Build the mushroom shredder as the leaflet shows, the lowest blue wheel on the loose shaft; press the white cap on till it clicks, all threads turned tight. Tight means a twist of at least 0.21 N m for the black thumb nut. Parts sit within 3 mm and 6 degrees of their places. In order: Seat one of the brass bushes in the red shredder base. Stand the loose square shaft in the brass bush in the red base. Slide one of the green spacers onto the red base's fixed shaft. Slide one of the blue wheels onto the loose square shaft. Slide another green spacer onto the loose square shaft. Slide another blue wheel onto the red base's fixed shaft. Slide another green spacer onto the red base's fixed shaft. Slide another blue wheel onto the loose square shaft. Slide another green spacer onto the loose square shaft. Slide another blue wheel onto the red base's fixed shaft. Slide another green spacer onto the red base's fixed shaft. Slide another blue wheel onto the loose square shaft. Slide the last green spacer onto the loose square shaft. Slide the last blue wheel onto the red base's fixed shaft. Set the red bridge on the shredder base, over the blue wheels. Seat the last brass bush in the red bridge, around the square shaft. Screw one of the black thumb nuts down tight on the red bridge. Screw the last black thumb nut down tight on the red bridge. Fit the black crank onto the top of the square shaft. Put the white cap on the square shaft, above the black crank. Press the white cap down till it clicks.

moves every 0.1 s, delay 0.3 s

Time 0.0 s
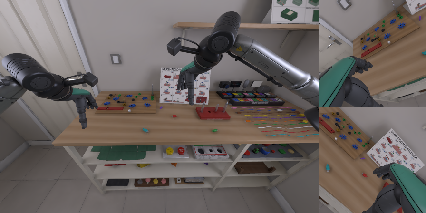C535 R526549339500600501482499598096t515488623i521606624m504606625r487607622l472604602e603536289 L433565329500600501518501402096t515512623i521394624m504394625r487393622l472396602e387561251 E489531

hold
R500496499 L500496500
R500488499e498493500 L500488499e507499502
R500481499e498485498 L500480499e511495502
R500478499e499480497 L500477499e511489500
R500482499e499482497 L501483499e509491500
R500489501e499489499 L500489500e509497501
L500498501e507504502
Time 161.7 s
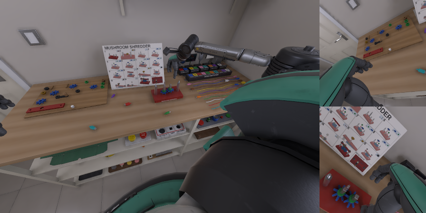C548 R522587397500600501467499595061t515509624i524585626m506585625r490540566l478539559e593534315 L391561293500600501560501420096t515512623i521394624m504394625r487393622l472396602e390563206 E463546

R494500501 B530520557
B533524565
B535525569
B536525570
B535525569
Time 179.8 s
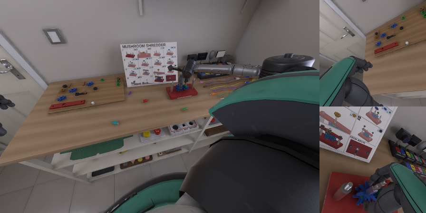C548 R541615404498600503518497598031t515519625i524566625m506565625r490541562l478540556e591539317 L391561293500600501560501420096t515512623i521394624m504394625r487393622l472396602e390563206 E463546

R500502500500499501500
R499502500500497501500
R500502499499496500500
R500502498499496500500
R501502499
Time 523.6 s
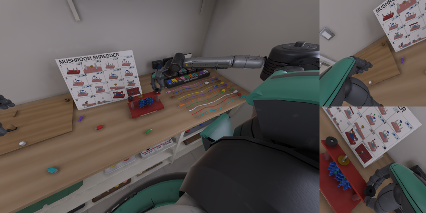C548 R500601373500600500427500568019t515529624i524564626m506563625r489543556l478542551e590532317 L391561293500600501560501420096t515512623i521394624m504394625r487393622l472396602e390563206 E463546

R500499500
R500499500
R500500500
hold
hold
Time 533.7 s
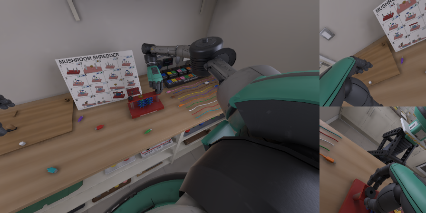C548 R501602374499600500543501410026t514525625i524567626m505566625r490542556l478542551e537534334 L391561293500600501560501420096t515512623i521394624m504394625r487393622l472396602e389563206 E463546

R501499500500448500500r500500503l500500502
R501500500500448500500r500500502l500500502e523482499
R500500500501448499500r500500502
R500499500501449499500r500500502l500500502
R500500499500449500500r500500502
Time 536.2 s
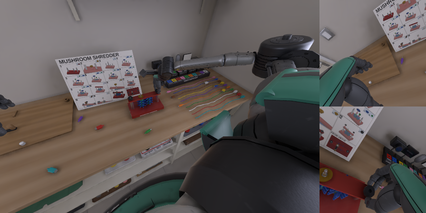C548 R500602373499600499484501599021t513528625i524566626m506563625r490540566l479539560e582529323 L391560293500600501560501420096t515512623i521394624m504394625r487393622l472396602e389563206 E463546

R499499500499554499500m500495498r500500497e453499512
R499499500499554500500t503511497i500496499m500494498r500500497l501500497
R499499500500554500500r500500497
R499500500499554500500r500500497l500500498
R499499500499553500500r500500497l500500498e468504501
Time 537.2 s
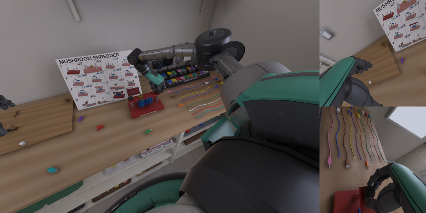C548 R500602373500600501596500473021t513528624i524565625m507563625r491540559l479539554e540530334 L391561293500600500560500420096t515512623i521394624m504394625r487393622l472396602e390563206 E463546

R501500501499554501500
R501500501499550500500
R501500501499532500500r500501499l500501499
R501499501500512501500
hold
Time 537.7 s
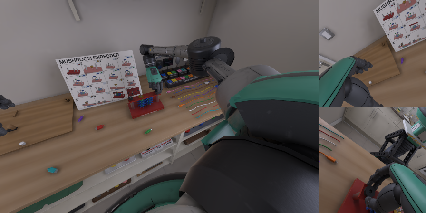C548 R500603373501600501529501404021t514528624i524565625m507563625r490541557l479541552e538535334 L391561293500600501560501420096t515512623i521394624m504394625r487393622l472396602e390563206 E463546

hold
R502500501500497501500t502508498i499496499m499496499r500501500
R502499501499494501500t501503500i500499500m500499500
R502499501499492501500t500499500i500501500m500501500r500499500
R501500501500488501500t500499500i500501500r500499500
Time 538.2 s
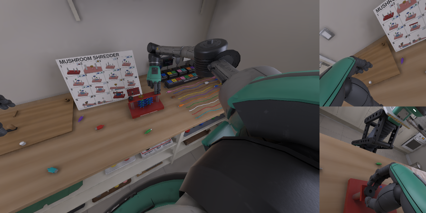C548 R500602374501600501501501400021t514528624i524565625m507563625r490542556l478542551e542536334 L391561293500600501560500420096t515512623i521394624m504394625r487393622l472396602e390563206 E463546

R501500500501473500500t500498500i500502500m500501500
R500500499501457500500t500497500i500502500m500502500
R499499499501449500500t500494500i500505500m500506500r500500501l500499501
R499499500501448499500t501495500r500498503
R500499500501448499500t501498500r500499506l501498505
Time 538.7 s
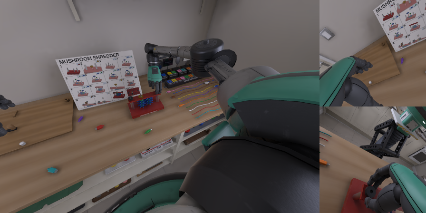C548 R501602374499600500526500404024t514527625i524567626m506566626r490542556l478542551e538535334 L391561293500600501560501420096t515512623i521394624m504394625r487393622l472396602e390563206 E463546

R500499499500448499500l501499504
R500499499500448500500r500500503e518482500
R500499500500449500500r500500502l500500504
R501500500501449499500r500500502
R500500499501448499500r500500502l500499503
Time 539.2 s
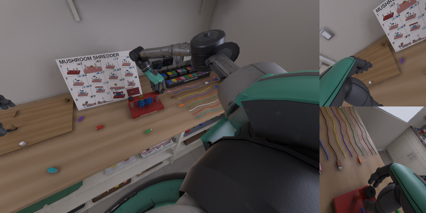C548 R500602374500600500595500468035t514522625i524572626m506572626r490540562l479540555e539530334 L391561293500600501560500420096t515512623i521394624m504394625r487393622l472396602e390563206 E463546

R500500499500448500500r500500502l500500501
R501500500500448500500r500500502
R501500500500448500500e546503490
R501500500500449500500
R501501500500449500500e550514483
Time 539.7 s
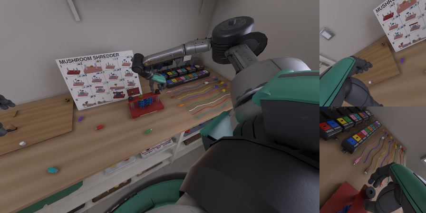C548 R500602373500600500579500561035t514522625i524572626m506572626r490540565l478539559e554523333 L391561293500600501560500420096t515512623i521394624m504394625r487393622l472396602e390563206 E463546

R501500500500448500500
R501500500500448500500
R501499500500452501500
R501499501501470501500
R501499502501489501500
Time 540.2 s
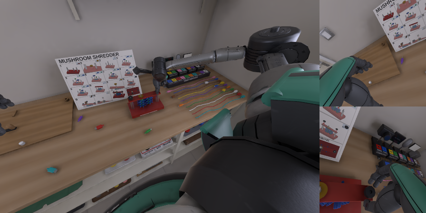C548 R500602373501600499493501600035t514522625i524572626m506572626r490540566l478539559e579527325 L391560293500600501560500420096t515512623i521394624m504394625r487393622l472396602e390563206 E463546

hold
hold
R500501500499504501500t501504500i500496500m500496500
R499501500498510501500t501509500i500491500m500491500
R499500499498527500500t500506500i500494500m500494500
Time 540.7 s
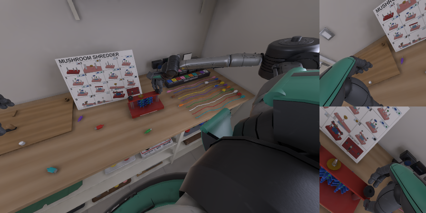C548 R500601373501600501448499586035t514522625i524572626m506572626r490540566l478539559e588530319 L391560293500600501560501420096t515512623i521394624m504394625r487393622l472396602e390563206 E463546

R500500500499544500500t500505500i500493500m500494500
R499500500500552500500t501503499i499497499m500499499
R498499500501555500500t502507498i499495498m500497498r500500498l501500499
R499499500500555499500t503512497i499495498m500496498r500500497l501500497
R499499499500555499500
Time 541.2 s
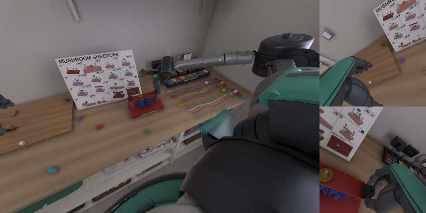C548 R500602373499600498484501599022t514527625i524565626m506564626r490540566l478539559e582528323 L391560293500600501560501420096t515512623i521394624m504394625r487393622l472396602e389563206 E463546

R499499499500555499500t503513497i499494499m500495499r500500497l501500497e453500512
R499499500500554500500r500500497
R499499500499554500500t504512497m500495498r500500497l500500498
R499499500499554500500i499494498r500500497l500500498e463505503
R499499500499555500500e464499501
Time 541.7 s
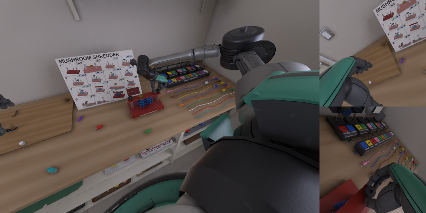C548 R500602373499600500576501565020t514528624i524564626m506564625r490540563l479539556e558527332 L391560293500600501560501420096t515512623i521394624m504394625r487393622l472396602e390563206 E463546

R499499500499555500500r500501497l500501498
R499499500499554500500e477505498
R500499501500554500500
R500498501500554501500i498493498r499501499l500501499
R501499501499554501500
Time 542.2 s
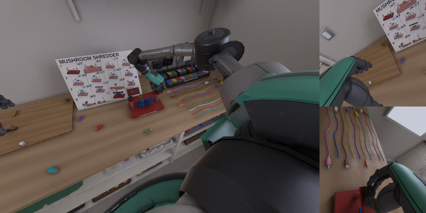C548 R500603373500600501595501470020t514529624i524564626m507564625r491540559l479540553e540530334 L391560293500600501560501420096t515512623i521394624m504394625r487393622l472396602e390563206 E463546

R501499501499554501500
R501499501499550500500r500501499l500501499
R501498500499532500500
R501499500500512501500
hold
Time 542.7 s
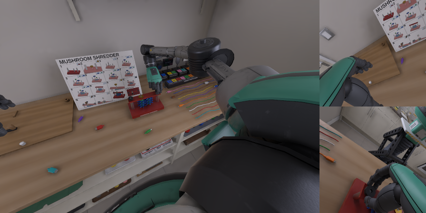C548 R500603374501600501525501403020t515529624i524565626m507564625r490542557l478541551e538536334 L391561293500600501560501420096t515512623i521394624m504394625r487393622l472396602e390563206 E463546

hold
R501498500500497500500t502509498i499494499m500496499r500501500
R501497500500494501500t501503500i500498500m500499500r500501500
R501497500500492501500t500499500i500501500m500501500r500499500
R501497499500488500500t500499500r500499500
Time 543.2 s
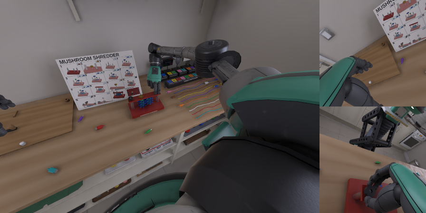C548 R500603374501600501497501400020t515529624i524565626m507564625r490542556l478542551e543536334 L391561293500600501560500420096t515512623i521394624m504394625r487393622l472396602e390563206 E463546

R501498499501473500500t500498499i500502499m500502499
R500500499501456500500t500498500i500502500m500502500
R499500499500448500500t500495500i500506500m500506500r500500501l500499501e484489500
R499499500500447499500t500495500r500499502
R500499499501447499500t500497500r500499506l501498505
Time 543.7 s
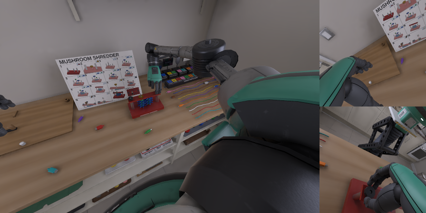C548 R501602374500600501522501403025t515526625i524566626m506566626r490542556l478542551e539536334 L391561293500600501560501420096t515512623i521394624m504394625r487393622l472396602e390563206 E463546

R500499499501447500500i500501500r500499504l500499503
R500499500501448500500l501499506
R500500500501448499500r500500502
R500500500500447499500l501499504
R500500500500447499500r500500502
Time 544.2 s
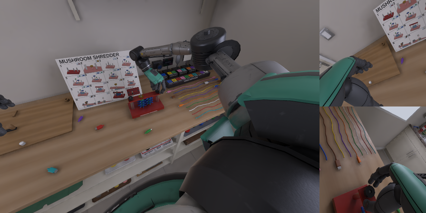C548 R500602373499600500594501465035t515522624i524572626m507572626r490541561l478540555e539528334 L391561293500600501560500420096t515512623i521394624m504394625r487393622l472396602e390563206 E463546

R501500500500448500500r500500502e535488495
R501500499500448500500r500500502e541495493
R501500499500448500500r500500502
R501501500500448500500e549511487
R500500500500447500500
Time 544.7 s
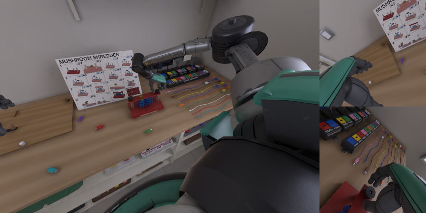C548 R500602373500600499580501560035t515522625i524572626m506572626r490541564l479539559e554522333 L391561293500600501560500420096t515512623i521394624m504394625r487393622l472396602e390563206 E463546

R501500500500447500500
R501500500500448501500
R501500501500452501500
R501499501501469501500
hold
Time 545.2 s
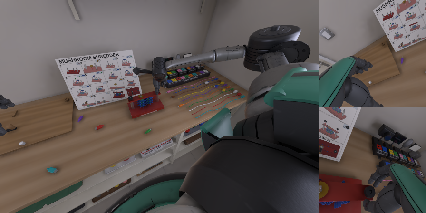C548 R500602372501600499493501600035t515522625i524572626m506572626r490540566l479539559e579526325 L391560293500600501560500420096t515512623i521394624m504394625r487393622l472396602e390563206 E463546

hold
hold
hold
R501500500500500500500
R501500500500501500500t500506500i500494500m500494500
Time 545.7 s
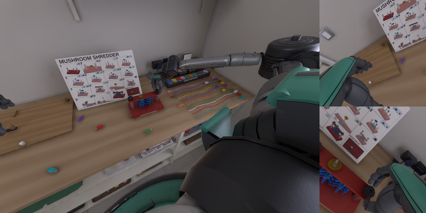C548 R500601372500600500448500586035t515522625i524572626m506572626r490540566l479539559e588529319 L391560293500600501560501420096t515512623i521394624m504394625r487393622l472396602e390563206 E463546

R501501500499504500500t500511500i500488500m500489500
R500501500499515500500t500504499i500497499m500498499
R500501500500534500500t500507498i499496498m500497498r500500498l500500498e483500512 Le500500499
R499501500500548500500t501511497i499495498m500497498r500500497l500500497
R498500500500554500500l501500497
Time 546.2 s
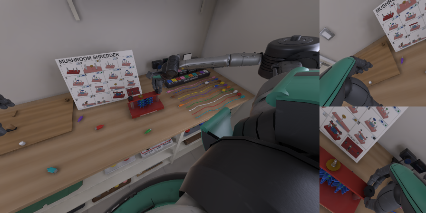C548 R500602373500600499453501588022t515528625i524566626m507565626r490540566l479539559e587529320 L391560293500600501560501420096t515512623i521394624m504394625r487393622l472396602e390563206 E463546

R498499500501555500500t504510498r500500497l501501497
R498499500500554500500r500500497
R499499501500554500500l500500498e450495515
R499499501500555499500r499500497l500500498
R499499501499555499500t506510497l500500498
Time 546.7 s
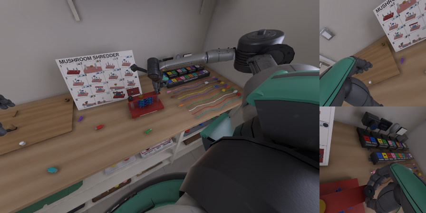C548 R500602373499600500541501591020t513529624i524565625m507563624r491540562l479540556e571528329 L391560293500600501560501420096t515512623i521394624m504394625r487393622l472396602e390563207 E463546

R499500501499554500500t506511497m499498499r500501497l500501498
R499500502499554500500r500501498e464504502
R500499502499554500500i499495499l500501499e467499500
R500499502500554500500r500501499l500501499
R501499502500555500500e479507499
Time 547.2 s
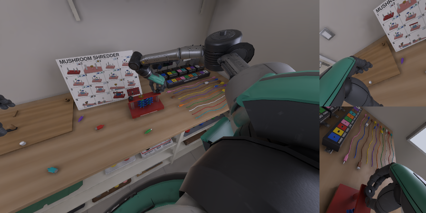C548 R500603373499600500599501514020t513529624i524565625m506563624r490541558l479540552e549530334 L391561293500600501560501420096t515512623i521394624m504394625r487393622l472396602e390563206 E463546

R502499502499555501500
R502499502499554501500r499501499
R502499502500554501500
R503499502500555500500
R503499501499545501500
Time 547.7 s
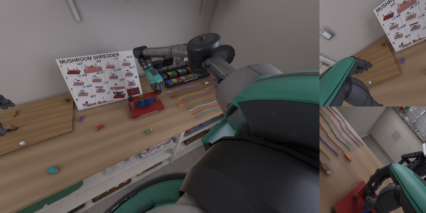C548 R500603373500600500564500423020t514529624i524566625m506563624r490542556l478541551e536533334 L391561293500600501560501420096t515512623i521394624m504394625r487393622l472396602e390563206 E463546

R503499501499523501500t506510498e515499500
hold
hold
hold
R504499500500498501500t503505499i499497499
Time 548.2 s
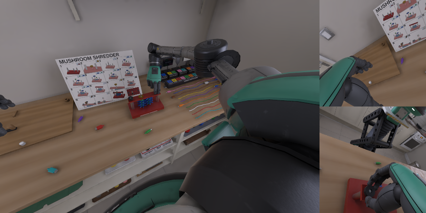C548 R500603374501600500499500400020t514529624i524566625m505563624r490542556l478541551e542536334 L391561293500600501560500420096t515512623i521394624m504394625r487393622l472396602e390563206 E463546

R505498500500495501500t500501500i500499500m500499500
R504498500501492500500t500499500i500501500m500501500
R503498500501488500500t501499500i500502500m500502500
R502499500500472500500t501498500i500503500m500502500
R501500500500456501500t501498500i500503500m500502500
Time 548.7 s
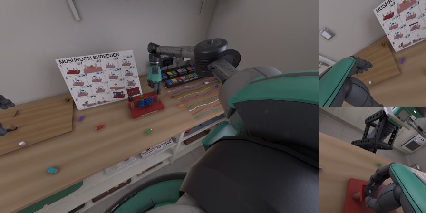C548 R501602374500600500503500400022t513528624i523566626m505564624r490542556l478541551e542536334 L391561293500600501560500420096t515512623i521394624m504394625r487393622l472396602e390563206 E463546

R499499500501449500500t501496500i500504500m500505500r500498502l500499502
R498499499501447500500t501496500r500498506l500499503
R499499499501447499500m501503501r500500505l501497504e504484500
R501500499501447499500m501501501r500500503l501499505
R501499500500448500500r500500502
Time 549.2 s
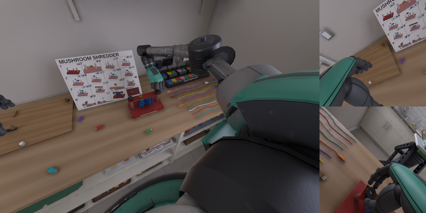C548 R501602374499600500566501425031t514524624i523571626m505569624r490541557l478541552e537534334 L391561293500600501560500420096t515512623i521394624m504394625r487393622l472396602e390563206 E463546

R500500500500448500500m500501500r500500502l500501503
R500500500501448499500r500500502l500500502
R500499499501448499500r500500502e530485496
R500499499500448500500r500500502
R500501499500447500500e543499493
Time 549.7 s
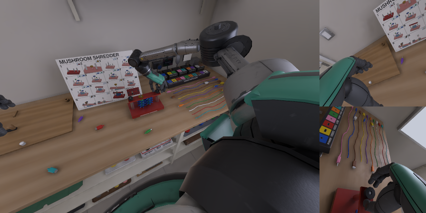C548 R501602374499600500599501515035t515522624i523572626m506572625r490541563l478540558e544526334 L391561293500600501560500420096t515512623i521394624m504394625r487393622l472396602e390563206 E463546

R501500500500447500500
R501500500500448500500r500499501e550514487
R501501500500448500500
R502501500500448500500
R501500500500447500500
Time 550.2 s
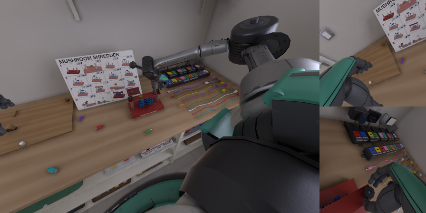C548 R500602373500600499541501591035t515522624i523572626m506572625r490541565l478539559e564522330 L391560293500600501560500420096t515512623i521394624m504394625r487393622l472396602e390563206 E463546

R500500500500451501500
R501499501501470501500
R501499502501490501500
hold
hold
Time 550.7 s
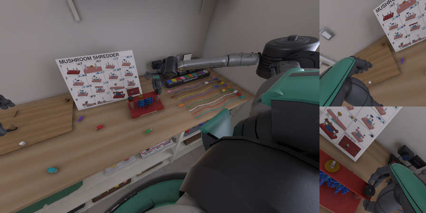C548 R500602372501600500452501587035t515522624i523572626m506572625r490540566l478539559e586529320 L391561293500600501560501420096t515512623i521394624m504394625r487393622l472396602e390563206 E463546

R499501500499503501500t500503500i500497500m500497500
R498501500498509501500t500509500i500491500m500492500
R499501500499527500500t500504500i500496500m500497500
R500500500500545500500t500506499i500497499m500497499r500500499
R499499500500553500500t501509498i499496499m500496499r500500497l501500497
